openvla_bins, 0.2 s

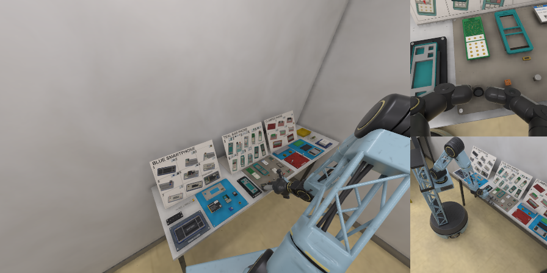R 414 323 921, -31 22 92, 93 -11 34, 15, tips 0 -20 158, 30 124 157, 0 18 160, -30 124 157. Base. Camera 1635, 0 -83 -56

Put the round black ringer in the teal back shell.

128 128 128 116 136 108 25 128 128 128 128 128 128 128 128 128 128 128 128 128 128 128
